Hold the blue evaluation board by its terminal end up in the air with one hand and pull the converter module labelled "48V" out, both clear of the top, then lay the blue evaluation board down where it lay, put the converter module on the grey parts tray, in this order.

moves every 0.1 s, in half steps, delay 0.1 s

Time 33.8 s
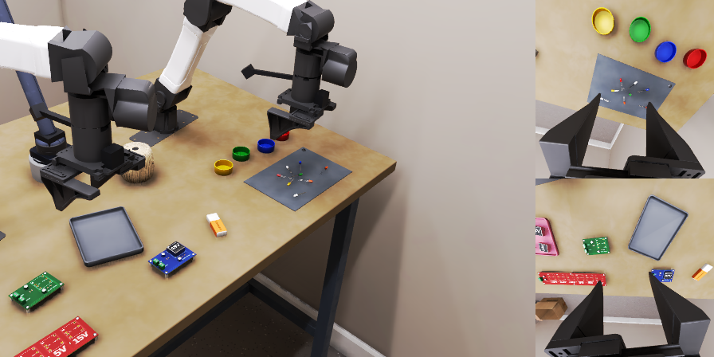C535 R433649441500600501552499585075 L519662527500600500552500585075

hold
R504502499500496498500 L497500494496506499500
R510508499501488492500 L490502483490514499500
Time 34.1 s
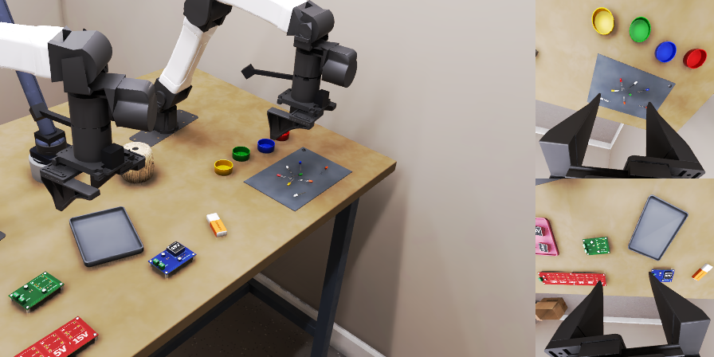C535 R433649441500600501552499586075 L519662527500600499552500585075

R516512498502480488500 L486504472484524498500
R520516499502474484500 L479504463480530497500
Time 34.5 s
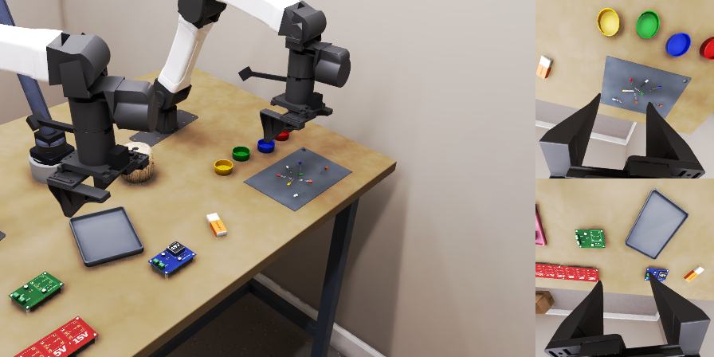C535 R436651441508600502540495592075 L516662522501599489565508576075

R525520497503468480500 L474506456477536495500
R522520499505468480500 L474504456476536497500
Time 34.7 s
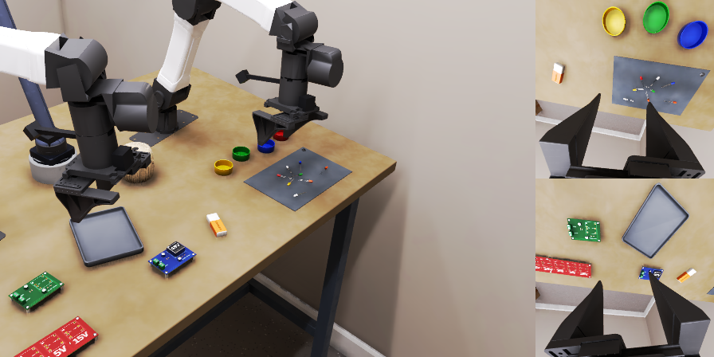C535 R438653441514599504530492595075 L514663518501598482573512567075

R522520499505468480500 L474504456476536497500
R522520499503468480500 L476504456476536497495
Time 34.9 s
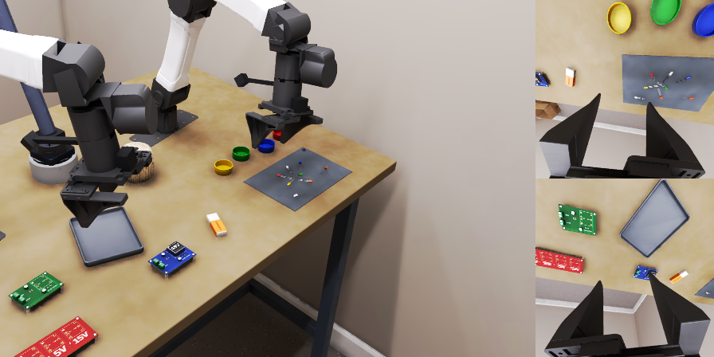C535 R440655441519598508520489597075 L511663514499597474581516557075

R523520497503470480500 L476504458477536495500
R523520497503470480500 L476504458477536495496
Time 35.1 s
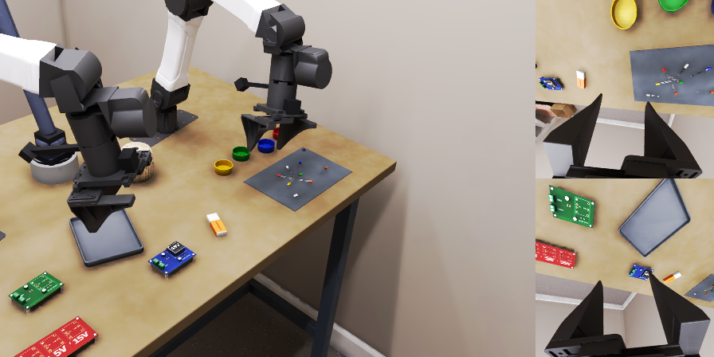C535 R442657441524596511509487599075 L509664509497594467587519546070

R523520497503468478500 L476506458478536495500
R525522497503468478500 L476506458478536497496
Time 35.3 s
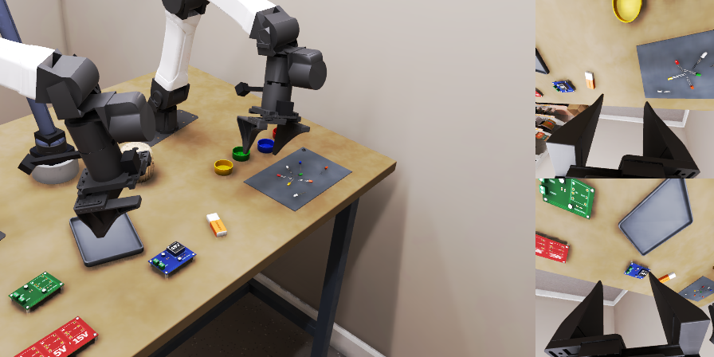C535 R444659440529595514498486599075 L507664506494592461592520534066

R523522497503468480500 L476506458476534497500
R522522499503468480500 L474506458476536497496
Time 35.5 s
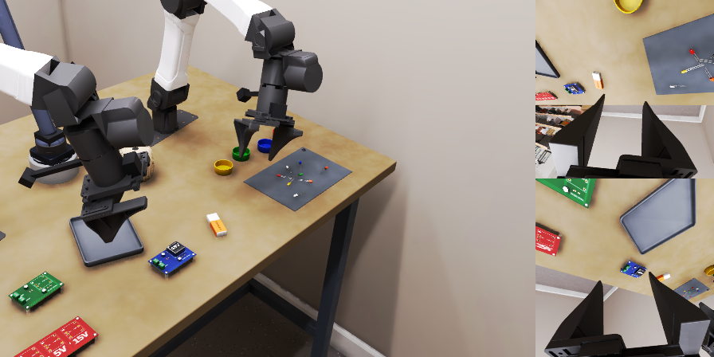C535 R447661440534592519487485598075 L504665502490589455595521522062

R522522499503468480500 L472506458477536495500
R522524499505470480500 L472506458477536495497
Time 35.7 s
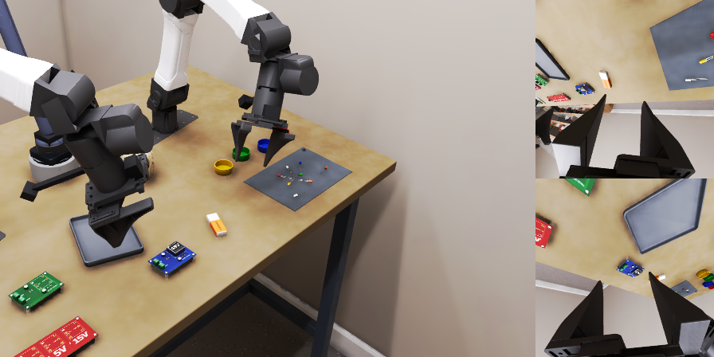C535 R449663440537590523476485596075 L502666498486585450597521509058

R523524497505470480500 L472506458476536497500
R523526497503470480500 L472506458476536497496
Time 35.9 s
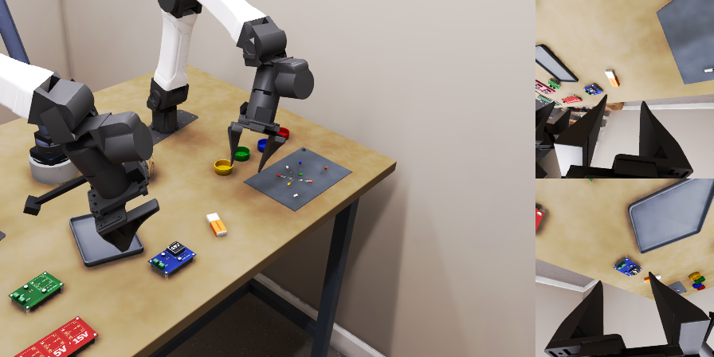C535 R451665440540587528466486593075 L499666494481582446598520496055

R523526497503468480500 L472508458476536497500
R522526499503468480500 L473508460477536495496
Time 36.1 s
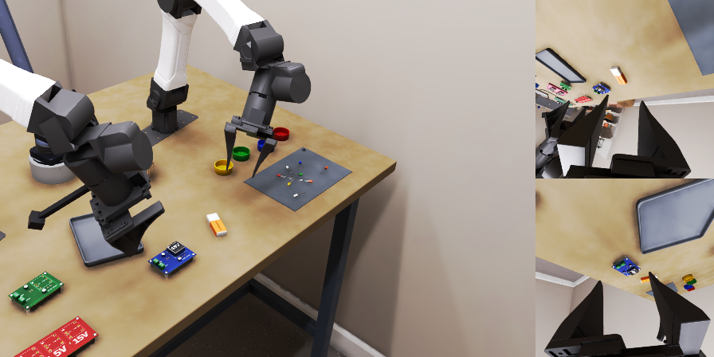C535 R453668439543584533456487589075 L497667490476578442597518484051

R522528501503468480500 L473510460477536495500
R520528501503468480500 L472510458476536497497
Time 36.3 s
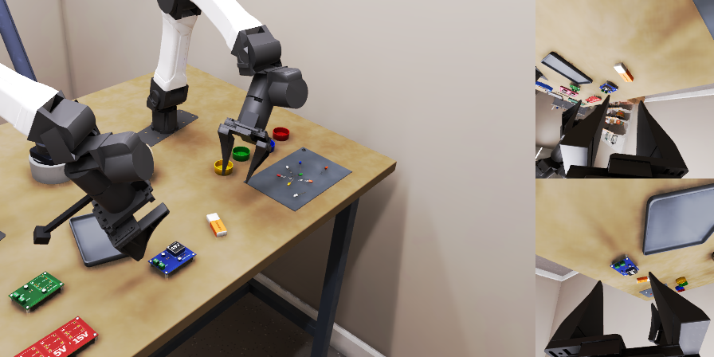C535 R455670439544581538446490584075 L494667486470574439595515471047

R520530501503470480500 L471514460476536497500
R520530499504472482500 L473514462478534497500
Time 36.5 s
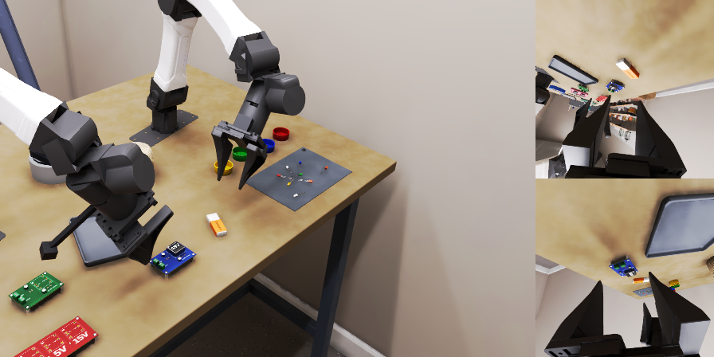C535 R456673439545578544437493578075 L492669482464569438591511460044

R518528499504474484500 L477514464478532497500
R516524500502478486500 L478510469482528498500
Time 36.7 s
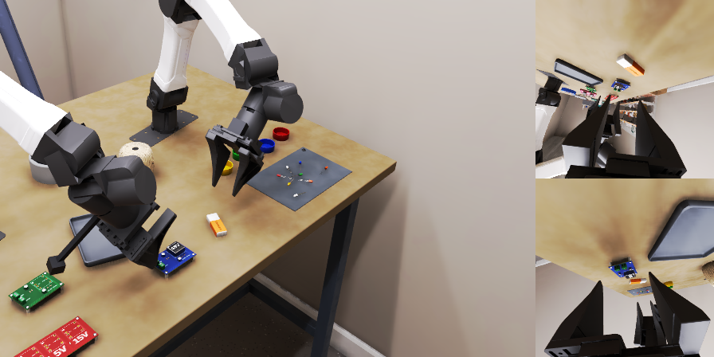C535 R458676439545575549431495572075 L489670479458565437586507449044

R512518502502482488500 L481508475486522498500
R508514501501486490500 L487504480488516498497
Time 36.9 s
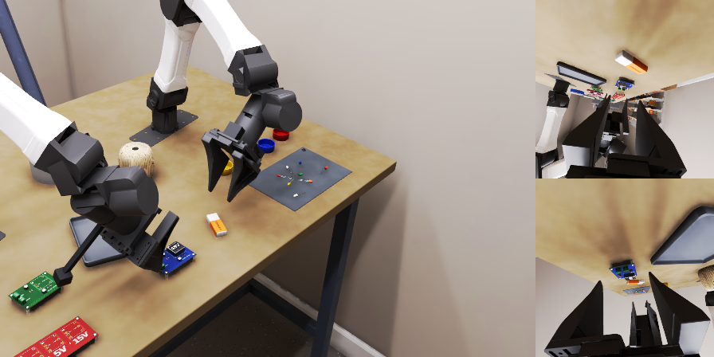C535 R460678439545573552426498567075 L487671476453562438581503442044

R504508501 L492502487492510499497
L497500494
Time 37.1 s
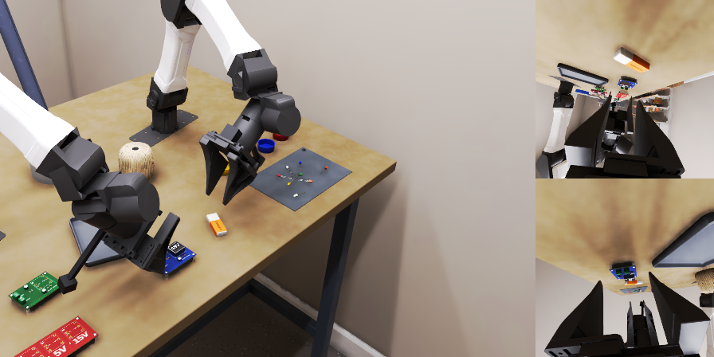C535 R460679439545571554423500564075 L486671475450560438578501438041

hold
hold
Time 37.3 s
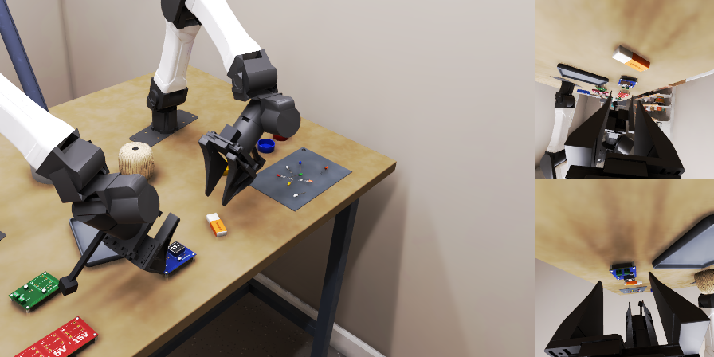C535 R460679439545571554423500563075 L486671474450560438578500437041

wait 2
R520510517504500499500
R536518531506502497495
R541526536508504497500
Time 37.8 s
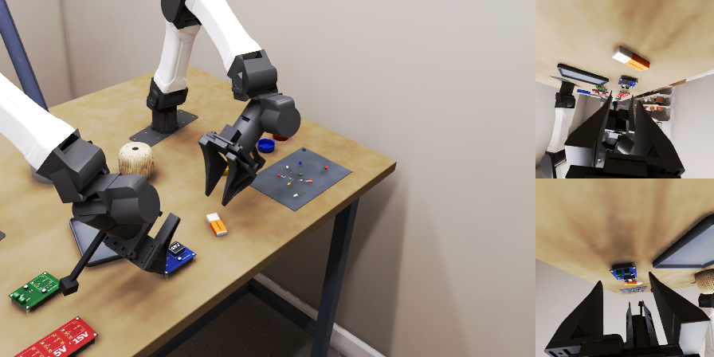C535 R461680441545570555423500563075 L486671474450560438578500437041

R536530535508504497500
R523530525
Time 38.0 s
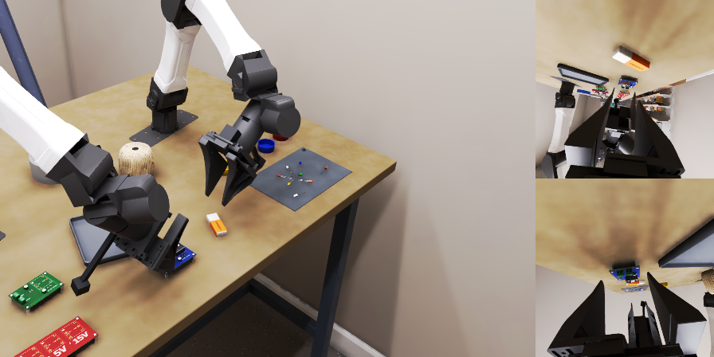C535 R465682444546569556423499564070 L486671474450560438578500437041

R514524516
R505514507502500500500
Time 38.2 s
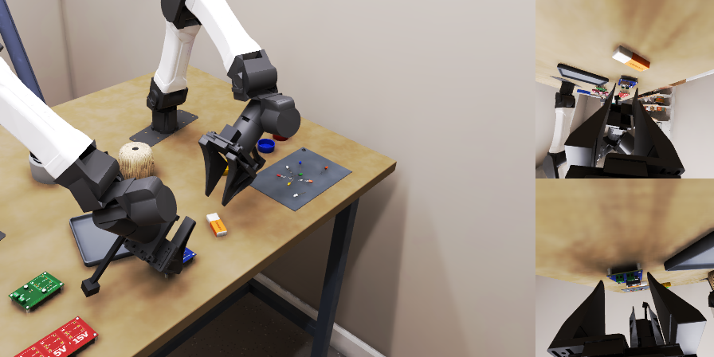C535 R468685446547567557424498565070 L486671474450560438578500437041

R502508502502500500497
hold
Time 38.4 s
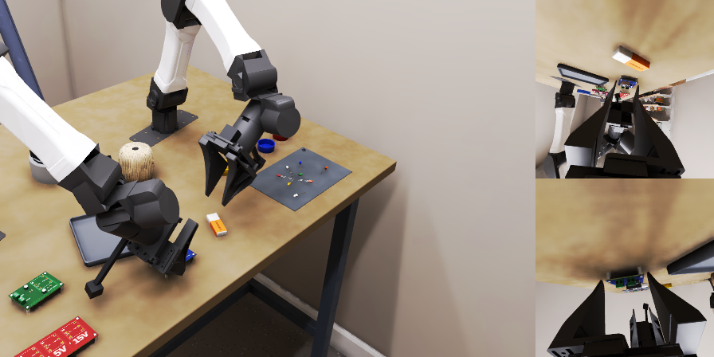C535 R469686447547567557424498565070 L486671474450560438578500437041

R500502502500500500460
R500500502500500500460
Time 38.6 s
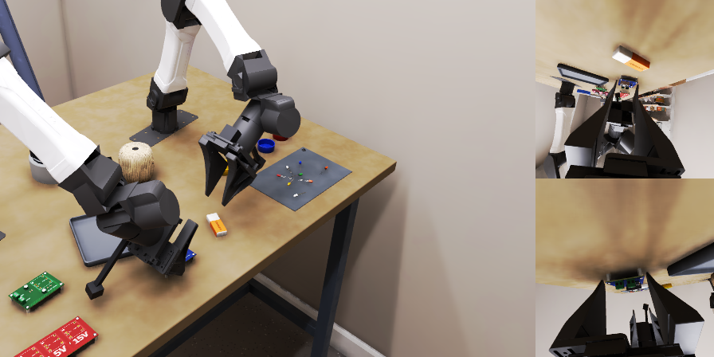C535 R469687447547567558424498565067 L486671474450560438578500437041

R500500500500500500460
R500502500500500500490
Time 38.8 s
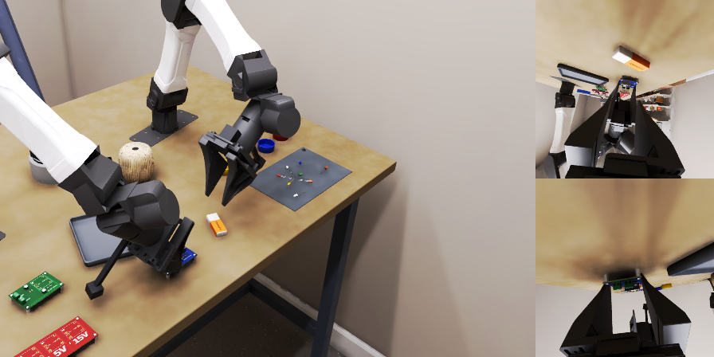C535 R469687447547567558424498565049 L486671474450560438578500437041

R500496500500500500490 L497496495
R500474500500500500490 L488476484
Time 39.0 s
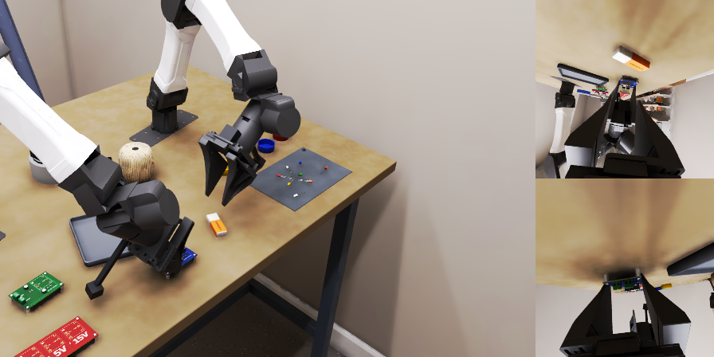C535 R469687447547567558424498565049 L486671474450560438578500437041

R502448502 L478452469
R502424500 L466428453
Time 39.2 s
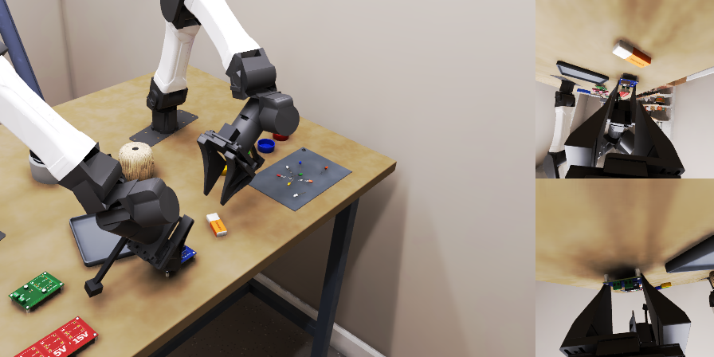C535 R468684447547567558424497565049 L485669472449560438578500437041

R502414500 L457420444
R500418500 L455428443
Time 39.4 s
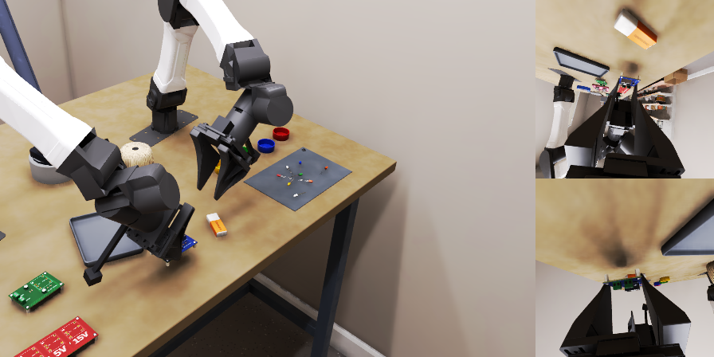C535 R469677447547567558424497565049 L482662467449560438578500437041

R500428500 L458446450500500500500
R500446502 L465470461
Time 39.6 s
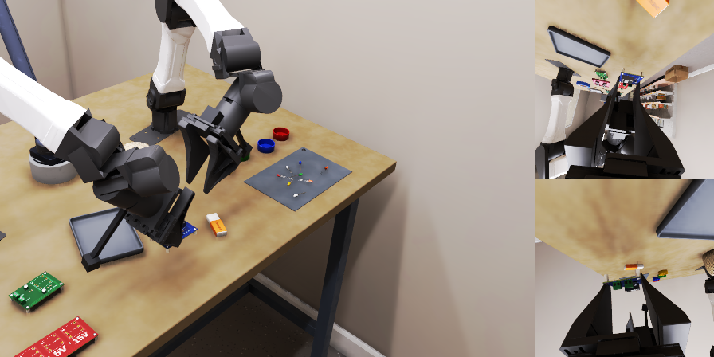C535 R469669447547567558424497565049 L478655462450560438578499437041

R500462500 L476484470
R500478500 L488494482
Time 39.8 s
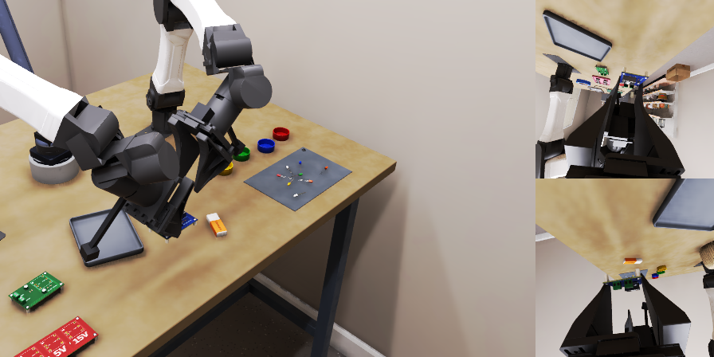C535 R469665447547567558424497565049 L474652459449560438577500437041

L495498491
hold
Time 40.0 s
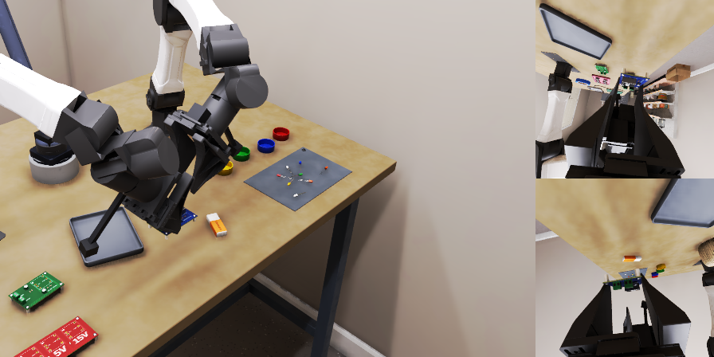C535 R468663447547567558424497565049 L473652457449560438577500437041

hold
L494516487500498500500
L485532476
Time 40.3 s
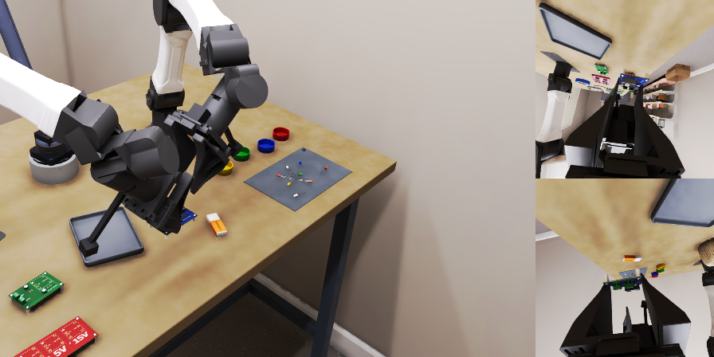C535 R468663447547567558424497565049 L473652457449560438577500437041

L482540471500496500500
L485538474
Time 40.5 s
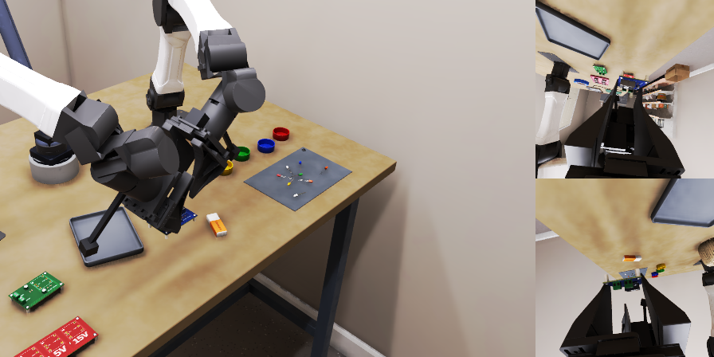C535 R468663447547567558424497565049 L472654455450560437578500437041

L489532480
L494524487
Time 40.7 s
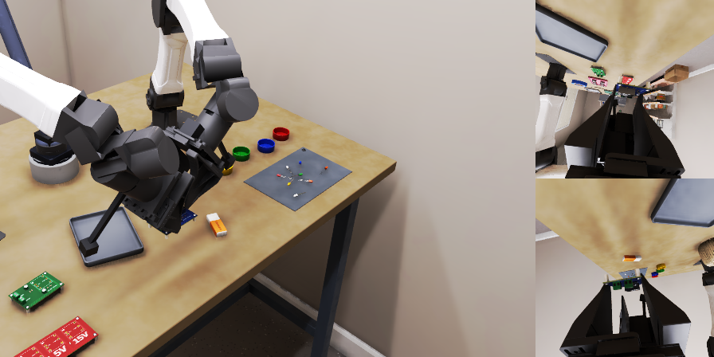C535 R468663447547567558424497565049 L471658452450559437578500438041

hold
L498508498
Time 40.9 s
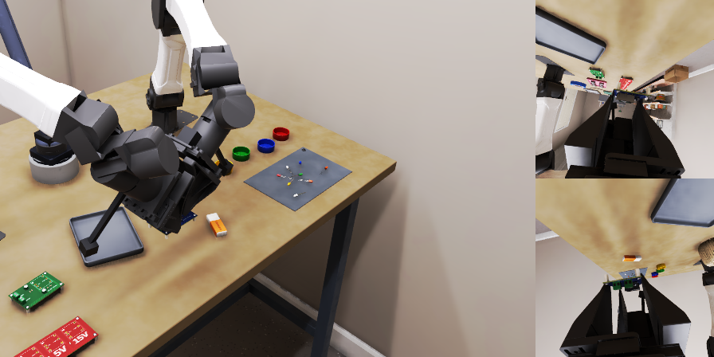C535 R468663447547567558424497565049 L470661451450559437579500438041

hold
L500504500502500498460
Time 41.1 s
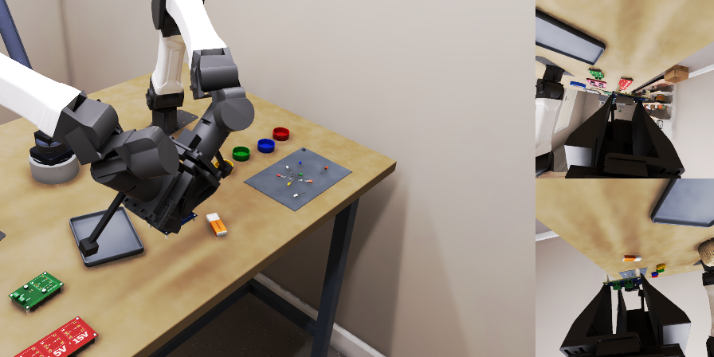C535 R468663447547567558424497565049 L470661451450559437579499438041

hold
R500498500500500500500
